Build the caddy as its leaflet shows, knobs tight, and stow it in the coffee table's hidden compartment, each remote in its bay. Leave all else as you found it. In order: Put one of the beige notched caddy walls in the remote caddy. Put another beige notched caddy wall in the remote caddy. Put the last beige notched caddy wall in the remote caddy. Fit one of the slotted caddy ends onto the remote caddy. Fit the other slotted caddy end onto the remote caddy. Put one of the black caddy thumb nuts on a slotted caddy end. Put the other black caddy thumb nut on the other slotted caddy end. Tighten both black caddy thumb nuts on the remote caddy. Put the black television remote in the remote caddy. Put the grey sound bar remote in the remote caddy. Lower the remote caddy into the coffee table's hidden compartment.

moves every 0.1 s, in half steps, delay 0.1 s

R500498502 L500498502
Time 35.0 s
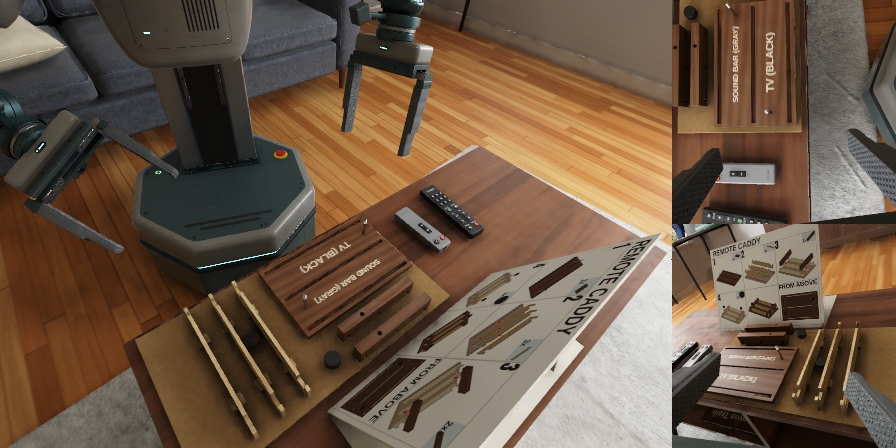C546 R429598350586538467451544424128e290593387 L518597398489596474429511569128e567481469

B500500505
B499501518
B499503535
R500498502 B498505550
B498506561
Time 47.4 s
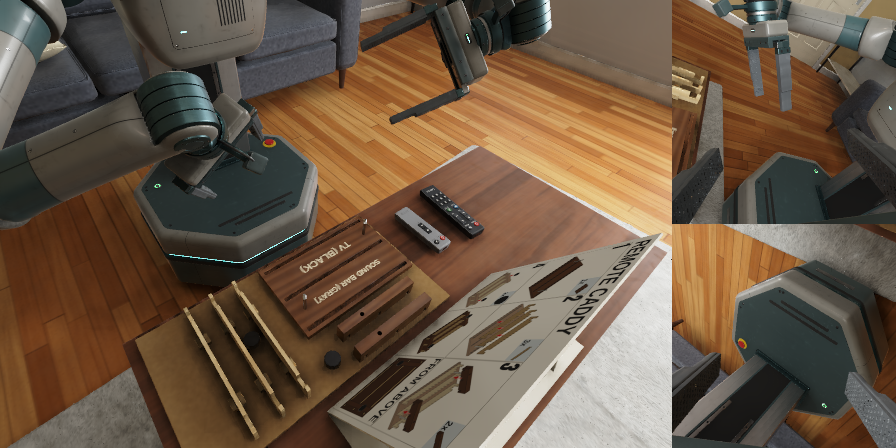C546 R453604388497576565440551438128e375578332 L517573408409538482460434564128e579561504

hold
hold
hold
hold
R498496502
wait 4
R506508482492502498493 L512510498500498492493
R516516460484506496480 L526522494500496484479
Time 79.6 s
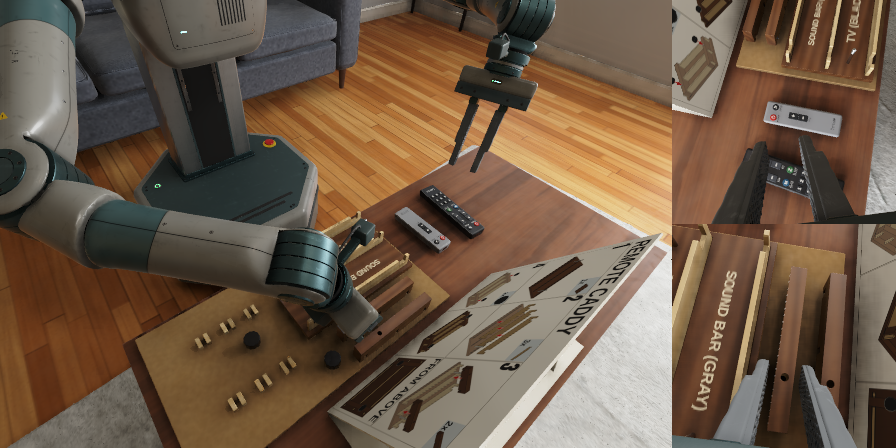C546 R514641331534590527562500422032e408574335 L564609396478591464415500552032e580554505

R498500500500500500468
hold
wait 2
R498494500
R498474500
R498448500
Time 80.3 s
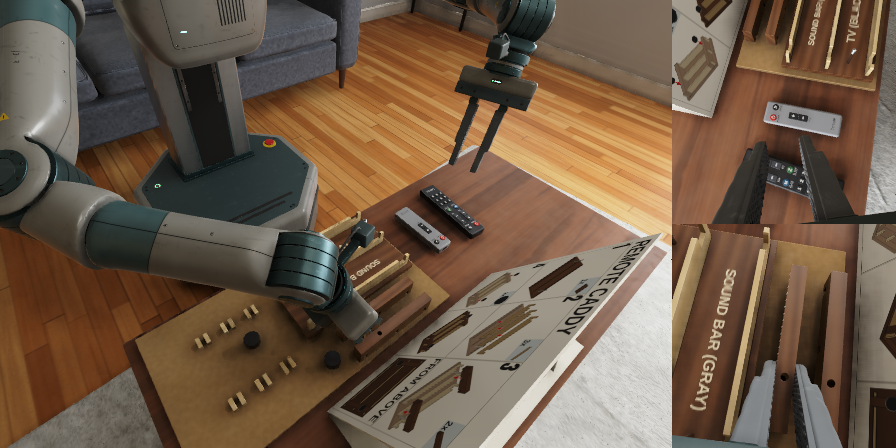C546 R514642331534590527562500422018e408575335 L564609396478591464415500552032e580554505

R500414502500502498500
R500392506500506500500
R502406522502518500500
R504432536502532500500
R505466550502542500500
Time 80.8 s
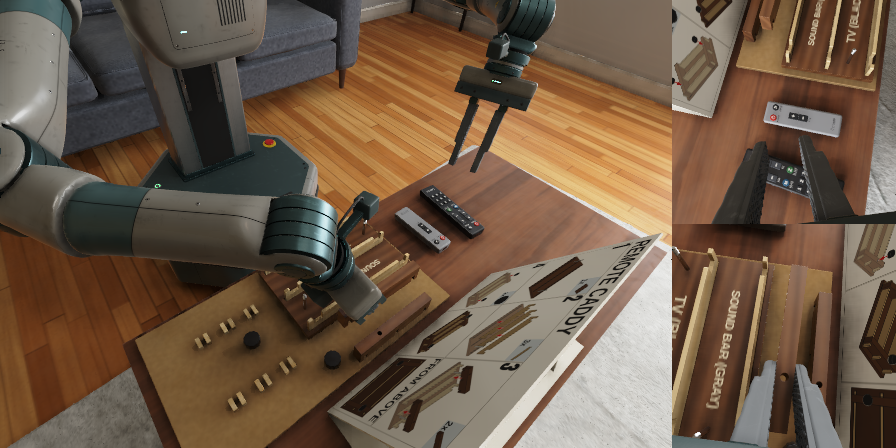C546 R514626332536590525558500419018e406567331 L564609396478591464415500552032e580554505

R505484554502548498500
R505492558502550498500
R505496558500550498500
R505496556500550498500
R505498556502550500500
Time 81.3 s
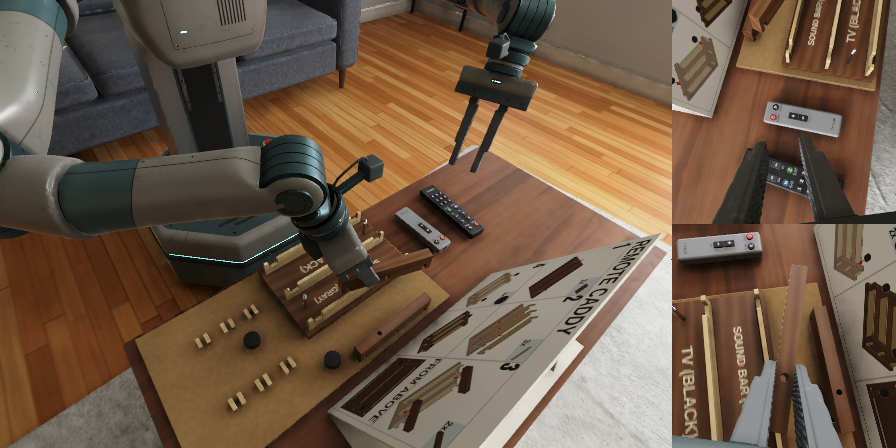C546 R515623342542590513529500404018e402569331 L564609396478591464415500552032e580554505

R505498556502550500500
R503498556502550500500
R503498556500552500500
R503498556500552500500
R503498558500552500500
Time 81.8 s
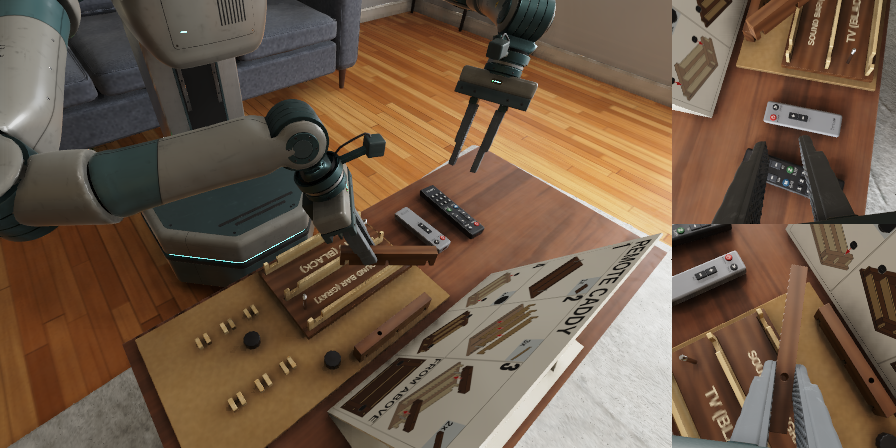C546 R516623352544590500499500400018e404572333 L564609396478591464415500552032e580554505

R501498556500552500500
R501496556500550498500
R501496556500550498500
R501496556500550498500
R501498556500552500500
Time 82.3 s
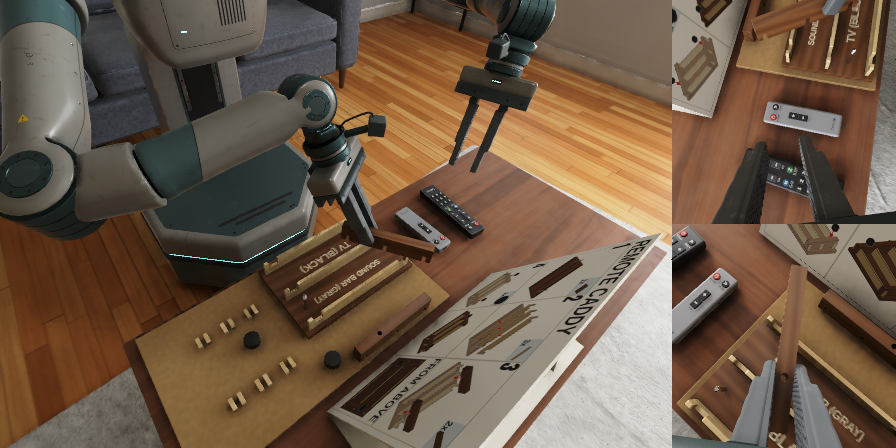C546 R517623363541590485465500406018e413577337 L564609396478591464415500552032e580554505

R501498556500552500500
R499498556498552500500e576506541
R499496556498550500500e574490535
R499498552498548500500e574476531
R498504542500538500500e558478525
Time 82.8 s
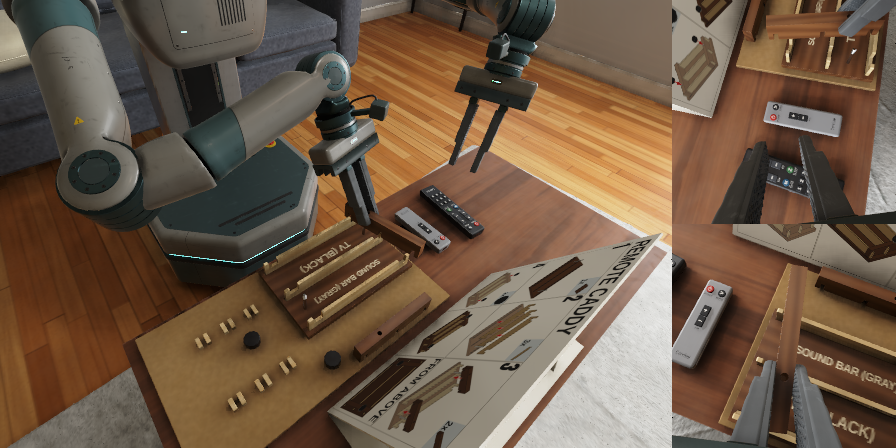C546 R517623375533590470433500426018e430579346 L564609396478591464415500552032e580554505

R496514532500528500500e542486520
R496514518500516500500e524492512
R498508510500508500500
hold
hold
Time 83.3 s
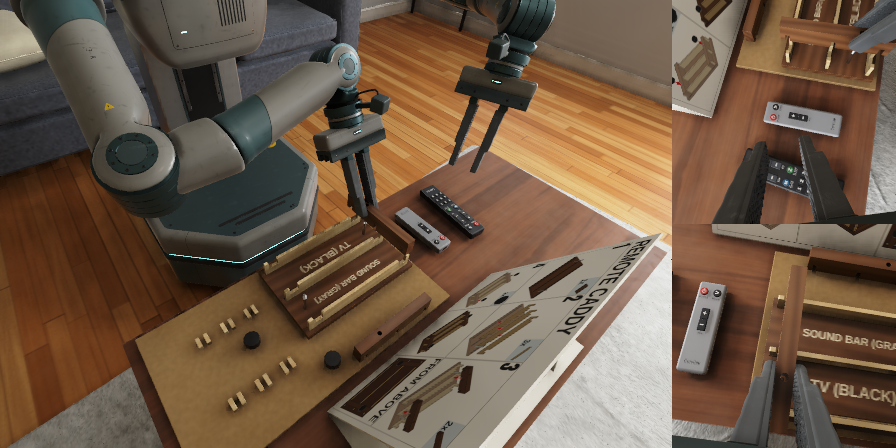C546 R517625380528590465422500437018e435577348 L564609396478591464415500552032e580554505

hold
R496500504e500496498
R492504506502502500500e500490496
R492508506e500486494
R492512504e500484492
R494518502e500484492
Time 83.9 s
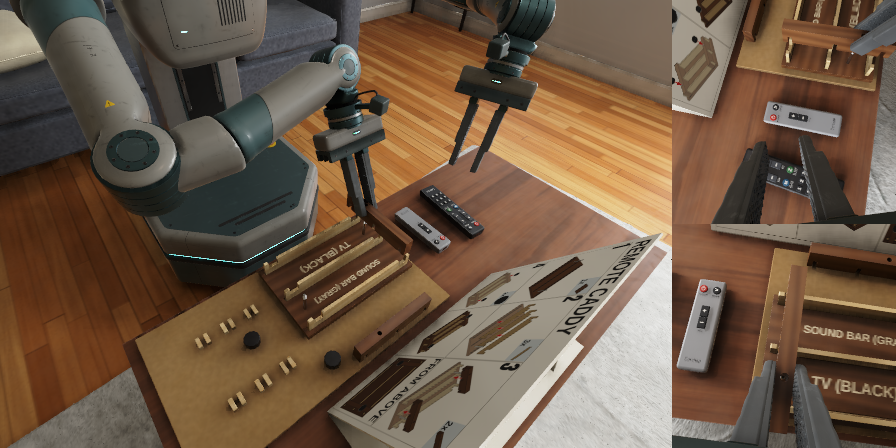C546 R517626381527590466421500438018e436576348 L564609396478591464415500552032e580554505

R496524502e500488494
R496530502e500490496
R496540502e500492496
R498546500
R498546500
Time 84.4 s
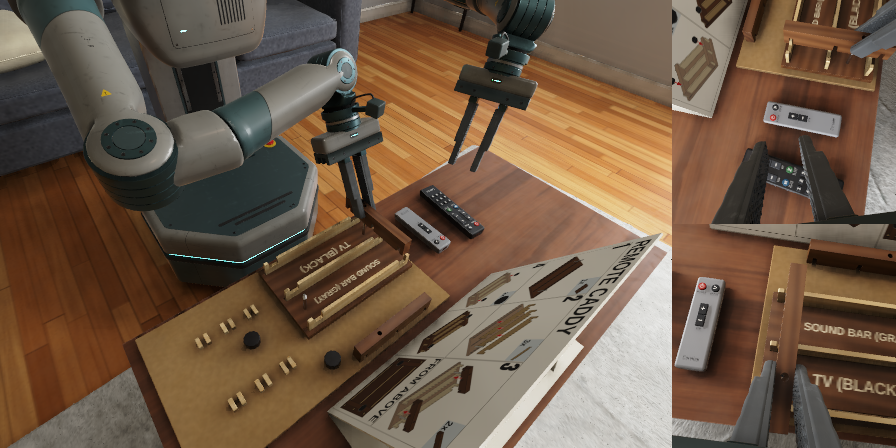C546 R516629381528589465421500438017e436572347 L563608396478591464415500552032e580554505

R498546500
R496546500
R496552500
R496556498
hold
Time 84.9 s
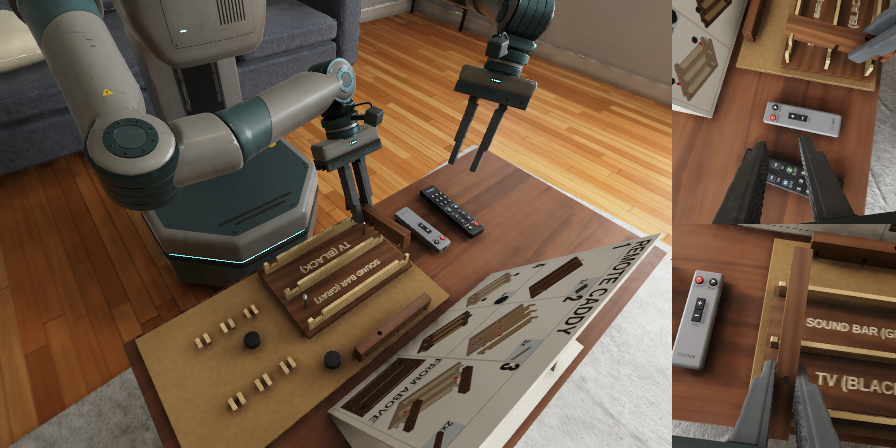C546 R516632381529589465421501438017e436573347 L563608396478591464415500552032e580554505

R498538496
hold
hold
hold
R496508500
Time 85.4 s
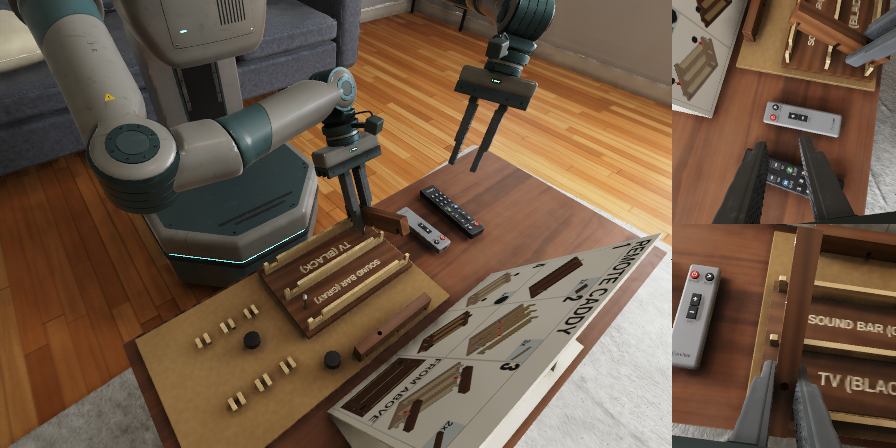C546 R516635381528589465421501439018e435575347 L563608396478591464415500552032e580554505

R496482500
R496462502502498502500
R496446500
R498452502
R500470500
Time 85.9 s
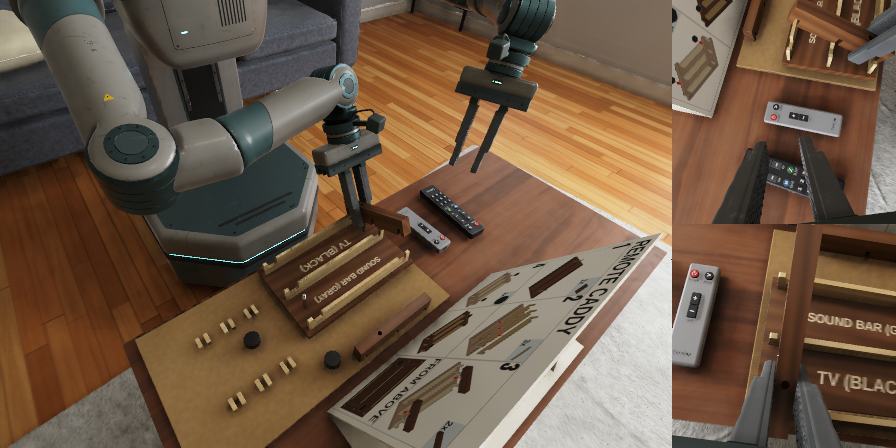C546 R516632381527590467421500438018e436572346 L564608396478591464415500552032e580554505

hold
R500492502
hold
hold
R498496500
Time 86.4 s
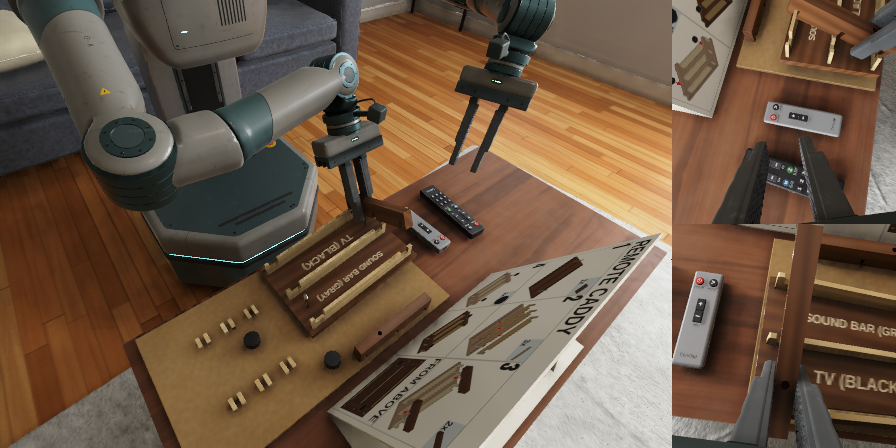C546 R516629381527590466422500438018e436571346 L564608396478591464415500552032e580554505

hold
hold
hold
hold
hold
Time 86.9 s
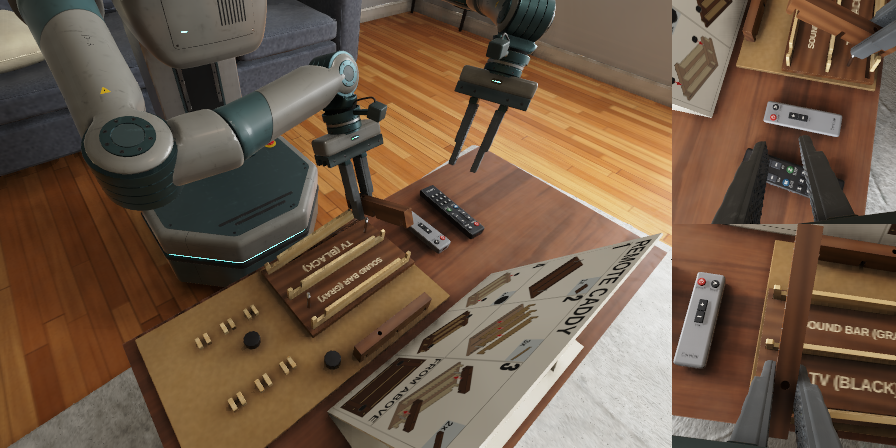C546 R516629381527590466422500438018e436571346 L564609396478591464415500552032e580554505

R498506500
R500512502
R500516502498500500500
R500516502496500498500
R498512502492500494500
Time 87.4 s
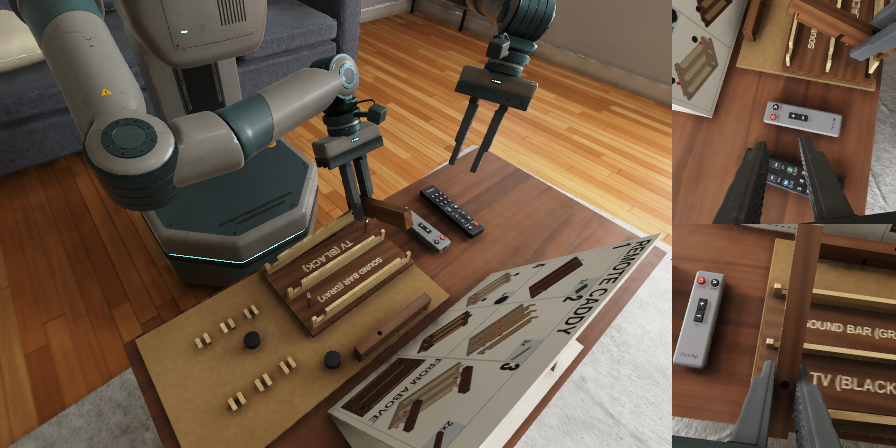C546 R516630381527590466422500438018e436572346 L564609396478591464415500552032e580554505

R498506502490500492500
R498502500488500490500e504498502
R498500500486500488500e508488500
R498500500486500488500e510480498
R496500500486500488500e512478500
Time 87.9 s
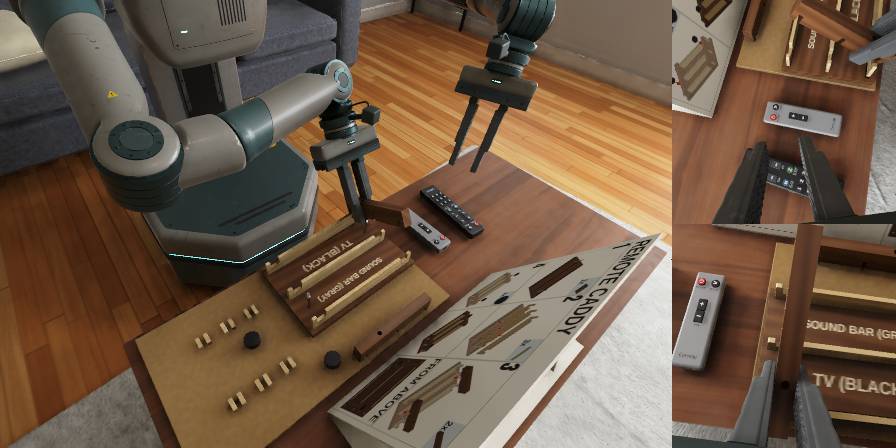C546 R517632382531587461421500438018e437573347 L564609396478591464415500552032e580554505

R496500502486500490500e514480502
R496500502486500490500e516480504
R496500502486500490500e518480504
R496500500488500490500e516480504
R496500500
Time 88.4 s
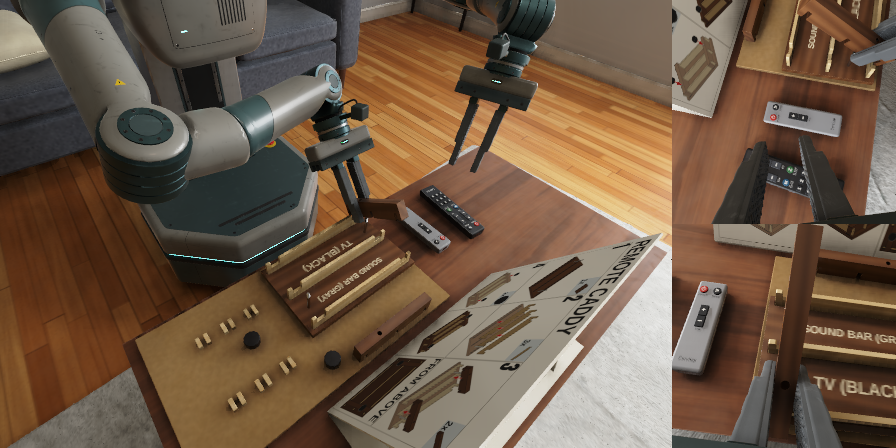C546 R517633382538580453421501438018e439569347 L564609396478591464415500552032e580554505

R498498498494500496500
hold
hold
hold
R496496500e504488498
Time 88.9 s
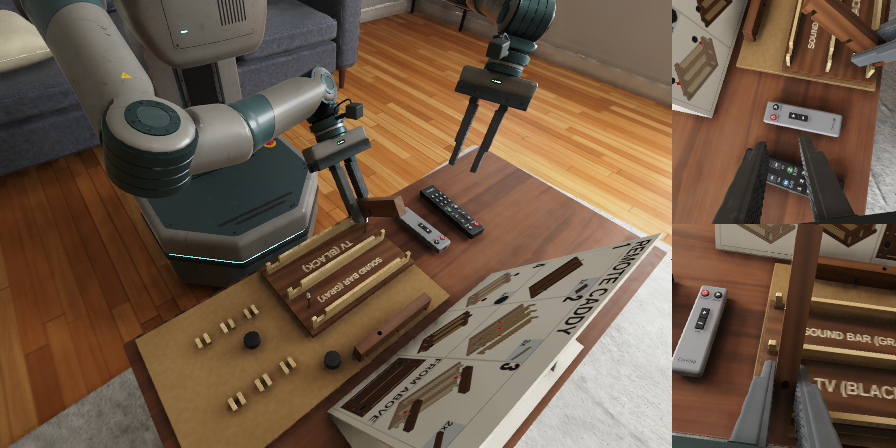C546 R516633382540577450421501438018e441567348 L564609396478591464415500552032e580554505

R496492500e508478498
R496488500e512468498
R496484500e512466498
R496480502e510466496
R496478502
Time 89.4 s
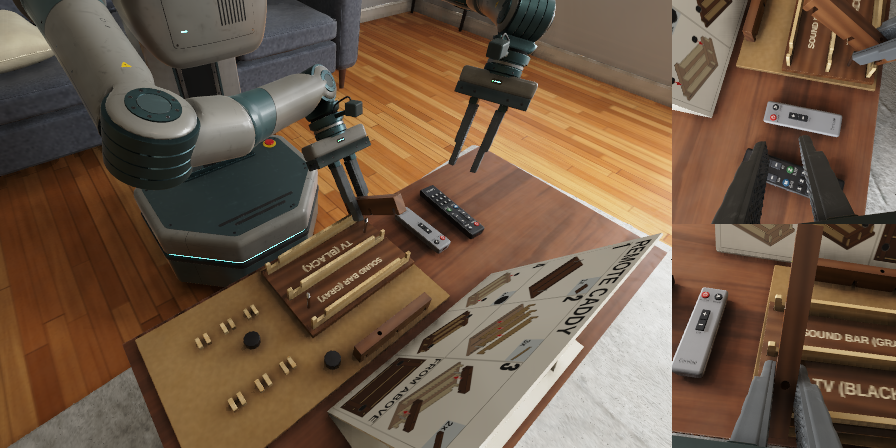C546 R516631382540577450421501438018e443562347 L564609396478591464415500552032e580554505

hold
hold
R498494500
hold
hold
hold
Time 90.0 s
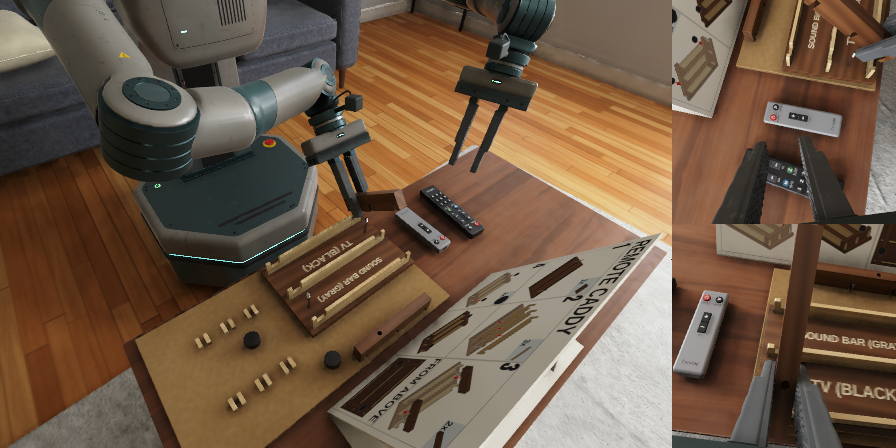C546 R516629382540577450422500438018e443560347 L564609396478591464415500552032e580554505

R498486502506500504500
R498476504514498512500
R498478502522498520500
R498490502530498526500
R500504502536500530500
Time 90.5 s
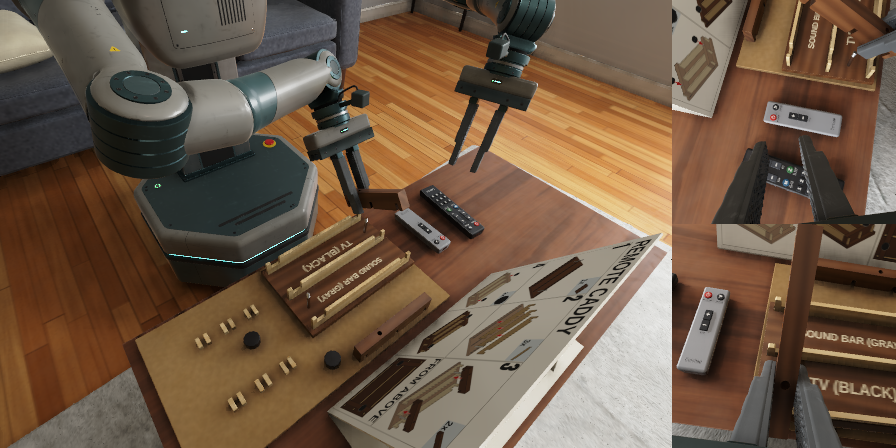C546 R516627383535583456422500438018e442557346 L564609396478591464415500552032e580554505

R500512502540500530500
R502514502542500532500
R500514502542498532500
R500512502540498532500
R500510502538498530500
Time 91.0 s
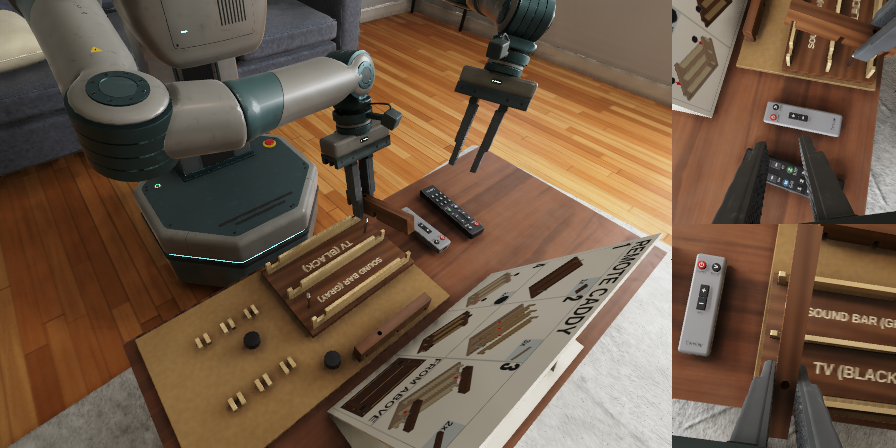C546 R516630383513598483422500437018e439557344 L564609396478591464415500552032e580554505

R500508502530500524500
R500504502524500518500
R500502502
hold
hold
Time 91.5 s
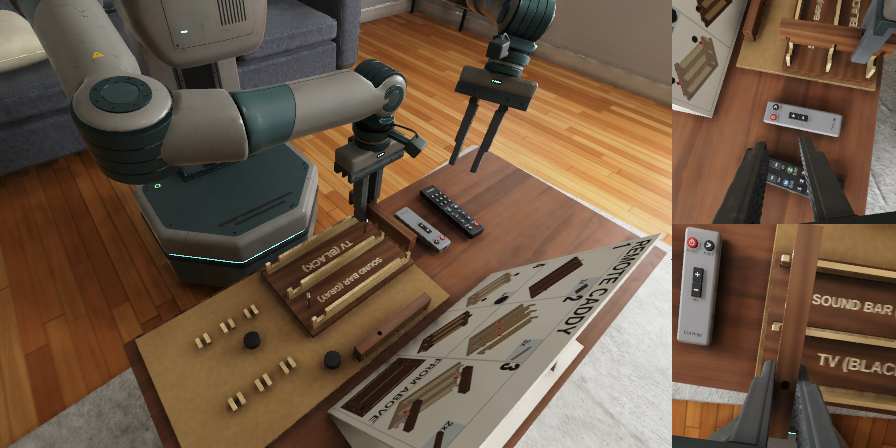C546 R516631383502600499422500437018e440558344 L564609396478591464415500552032e580554505

hold
R498498500500500500500
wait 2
R498500500
R498504498
R500506498500500502500
R500508498
R500510500
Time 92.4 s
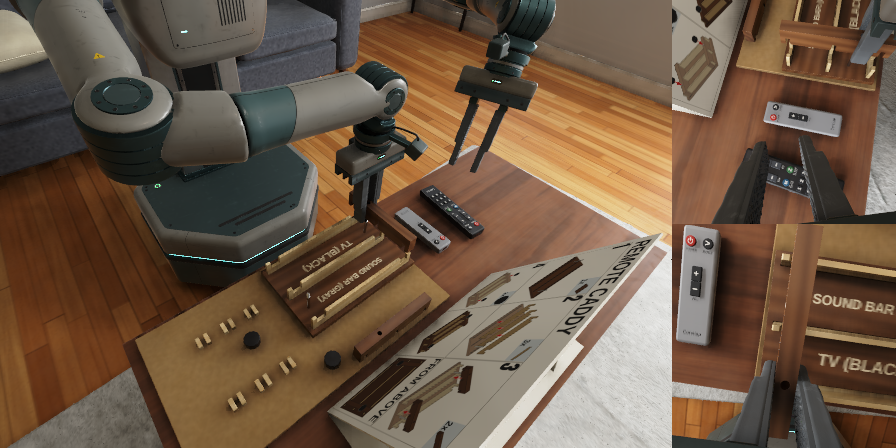C546 R516632383501600499422500437018e440559345 L564609396478591464415500552032e580554505

R498510500
R498510500
R498510500
hold
hold
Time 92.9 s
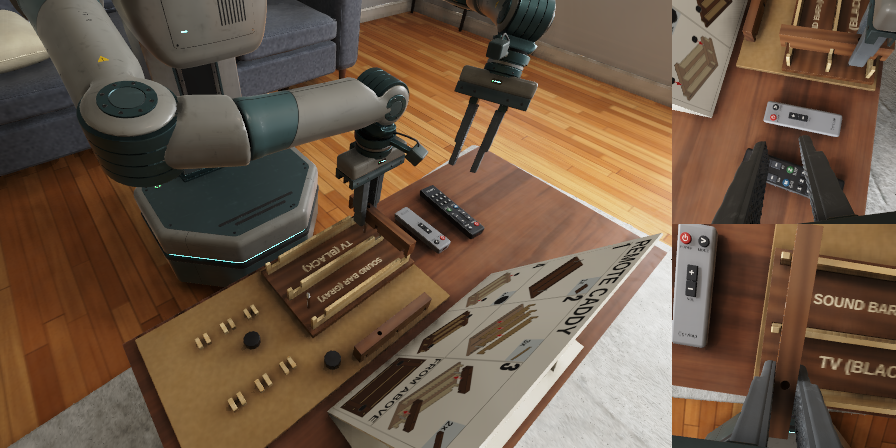C546 R516634383500600499422500437018e440560345 L564609396478591464415500552032e580554505

hold
hold
R500504500
R498510500
R498516500
R498516500
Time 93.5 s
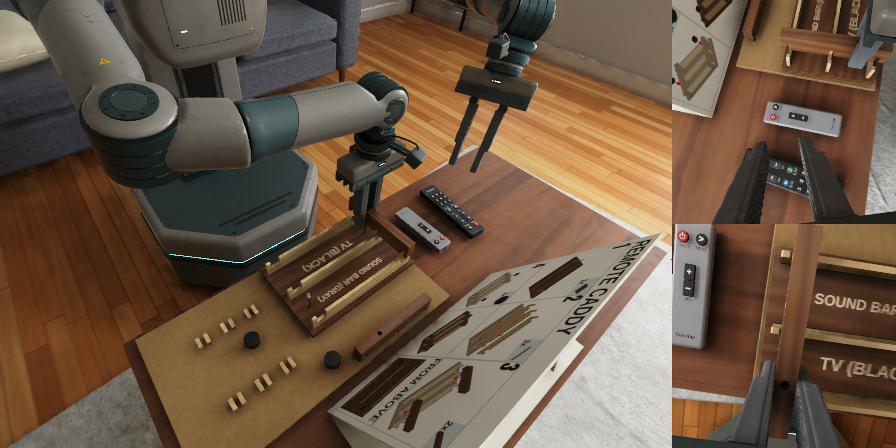C546 R516636383500600499422500437018e440561346 L564609396478591464415500552032e580554505

R498516500
R498520500
R498526500
R498532500
R498536500
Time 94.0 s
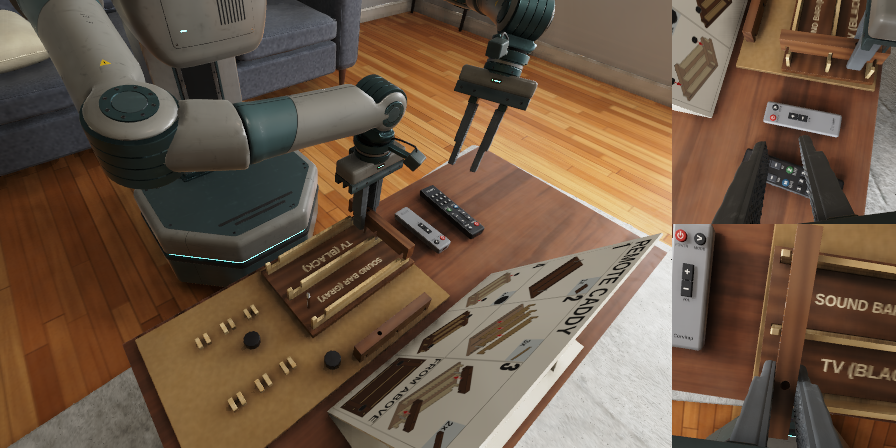C546 R516639383500600499422500437018e440563346 L564609396478591464415500552032e580554505

R500520500
R500504500500500498500
hold
hold
hold
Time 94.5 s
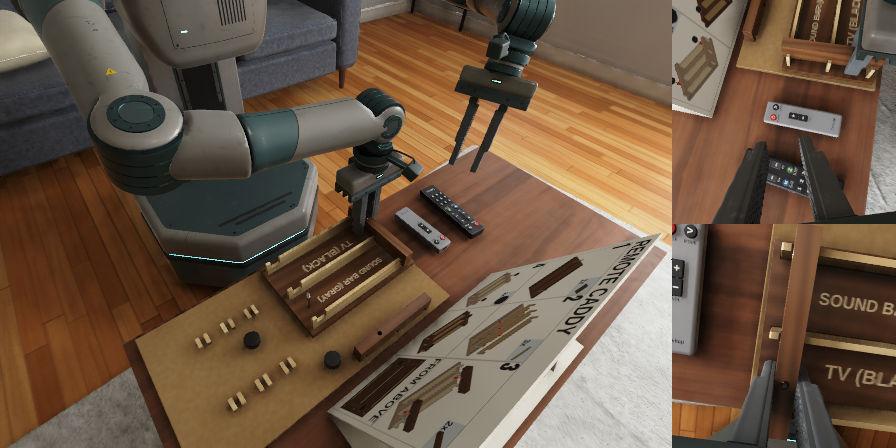C546 R516642383500600499423500437018e440565347 L564609396478591464415500552032e580554505

R498498500500500500510
R498498500500500500506
R498498500
hold
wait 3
R498474500500500500508
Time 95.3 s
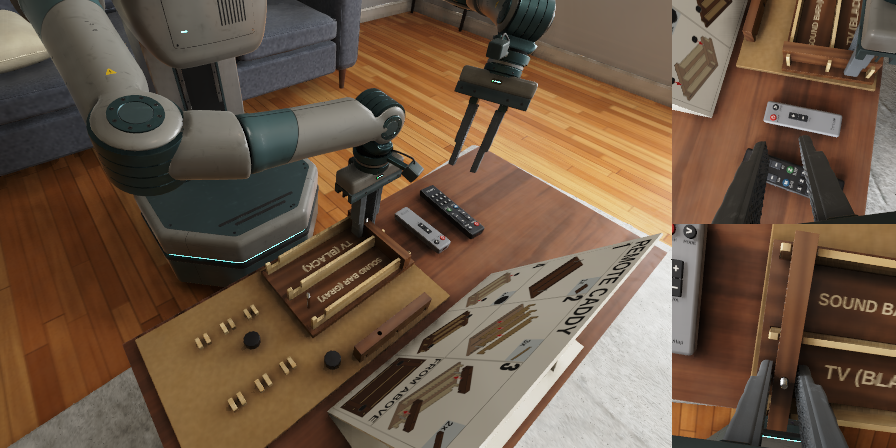C546 R516642383500600500423500437024e440565346 L564609396478591464415500552032e580554505

R498446500
R496408496
R490388488500496498500
R468404458498488496500
R443434425498478494500e427450443
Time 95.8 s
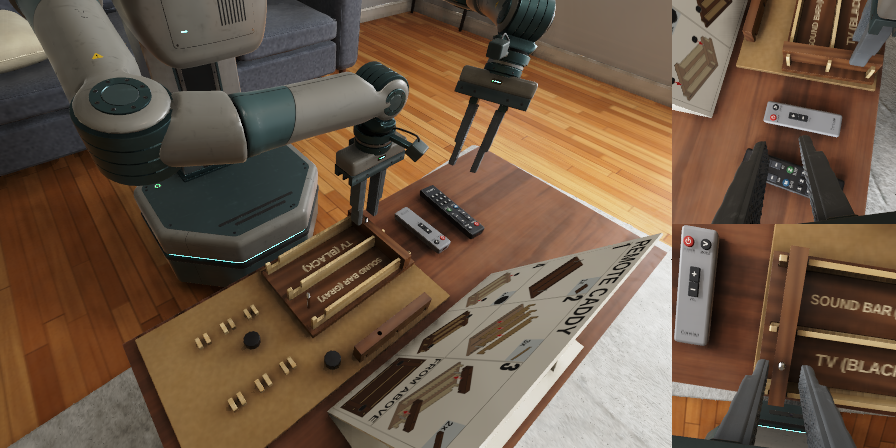C546 R516629382501600499423501436032e440559344 L564609396478591464415500552032e580554505

R423466399496470494500e397466433
R413484387496466492503 L496498496
R411492383496466492500 L490504482500502500500
R409496381496466492500 L480512460500506500500
R409496381496466492500 L467522432500510500500
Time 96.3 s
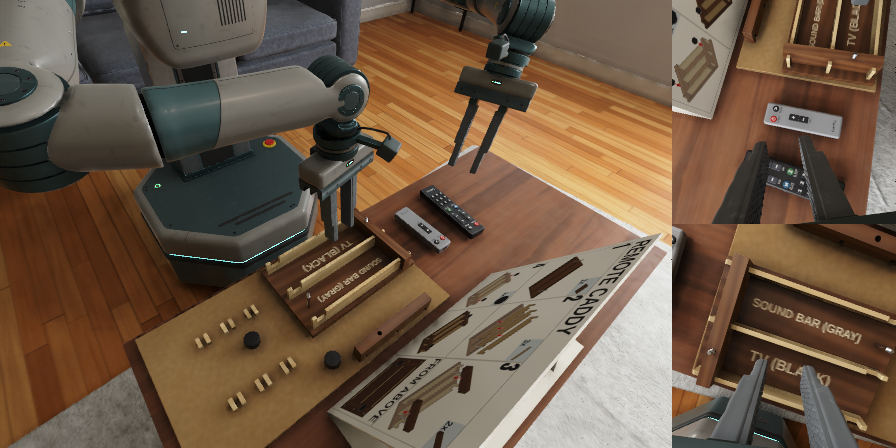C546 R499623360507600497439502421035e416551331 L563609393477590464415500553032e580555503

R409496381496466492500 L455530408500514500500e489520398
R409496381496466490500 L447534393498518500500e483524382
R409496381496466490503 L443538383498518500500e477522374
R409496381496466490500 L441540381498520500500e469526370
R409494383496466492500 L441540379498518500500
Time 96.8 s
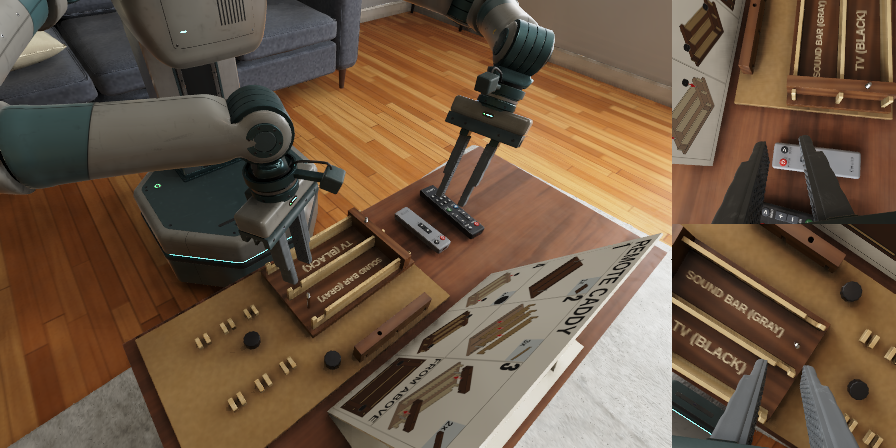C546 R484623339513599497457503410038e394550325 L554615376473590466421500561032e578558486

R411494381496466492500 L439540379498518500500
R411494381496464492500 L441540379498518500500
R411496381496464490500 L441540379498520500500
R411496383494466490500 L441540381498520500500
R413496387494468490503e412494511 L443538385496518500500
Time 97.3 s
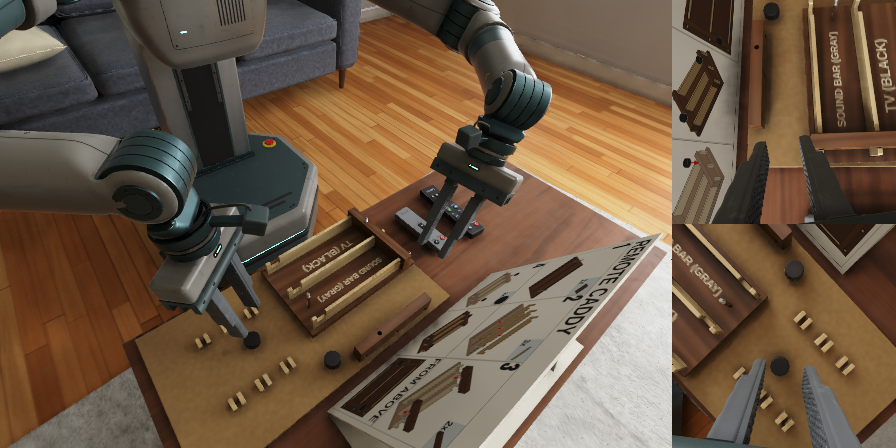C546 R466622316520598499480503402038e370548324 L543624352468590470430499571032e568562461

R419494393494468492500e428490511 L447536393496516500500
R431494411496474494500 L457530410498512500500
R447494433496480494500 L467524432498510500500
R468496458498488496500 L480514458
R482496480
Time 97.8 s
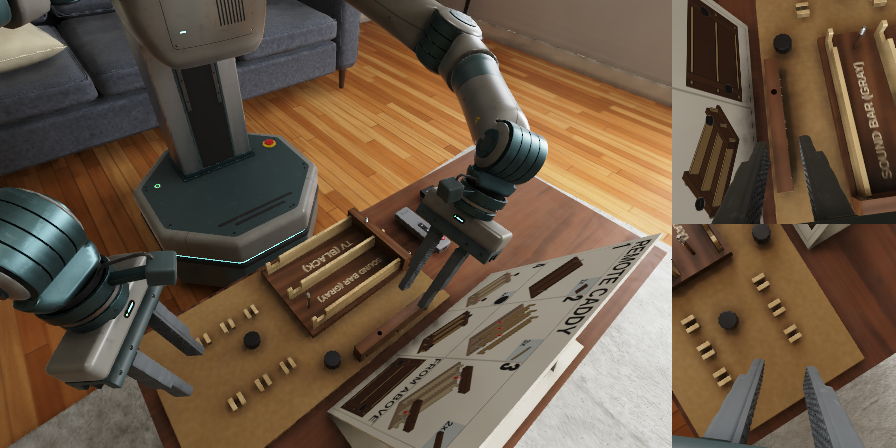C546 R451622297525597500499501400041e355547327 L533631333464589472438499578032e552565437

hold
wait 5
R502498502
L502498502
R502496502
hold
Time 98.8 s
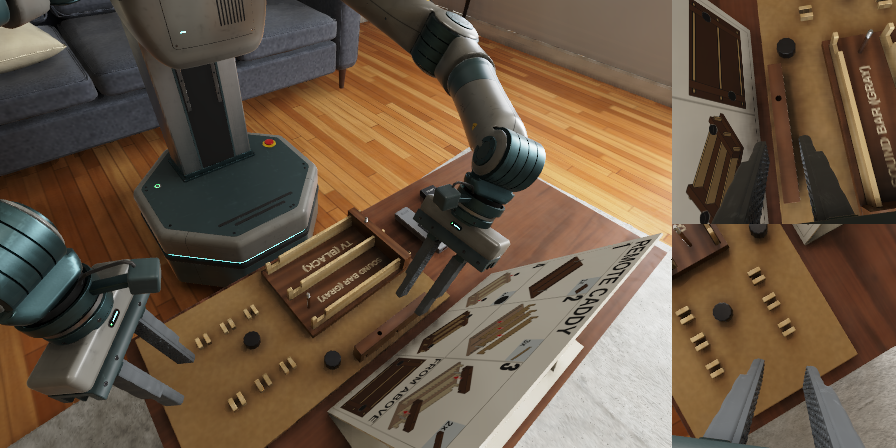C546 R451622296526597500500501400041e354547327 L533631332465589472438500578032e551565436

L500496502
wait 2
L500512504
L500528504
L500542504
L500546504
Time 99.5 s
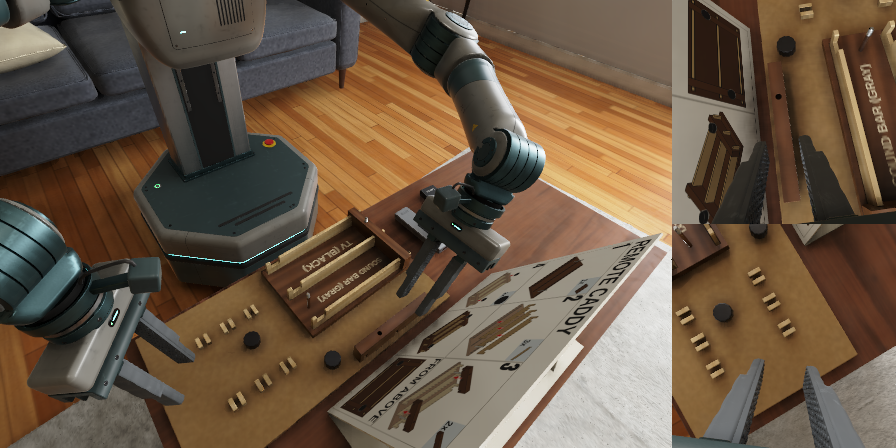C546 R451621296526597500500501400041e354547327 L533632332464589472438500578032e551566436

L502544504
L502536504
L500524502
hold
hold
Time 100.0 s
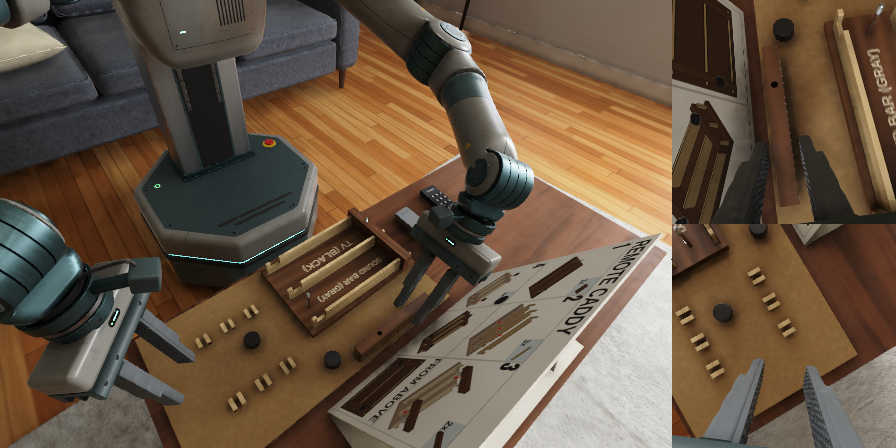C546 R451621296526597500500501400041e354547327 L533641332464589472438500578032e549570436

L500498502500502500468
L500498502
hold
hold
L500494502
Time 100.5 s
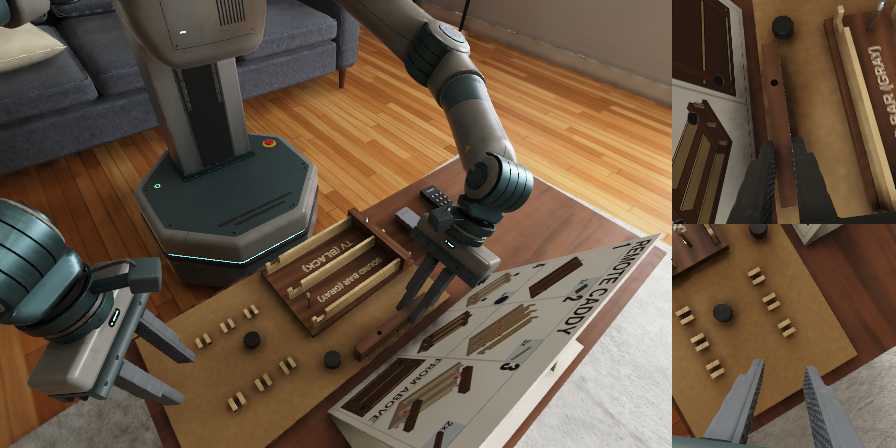C546 R451621296526597500500501400041e354547327 L533641332464589472438500579017e549570435

L500474502
L500448502
L498412502498498500500
L492392504500494500500
L478404506500482500500
L460434510500468500500
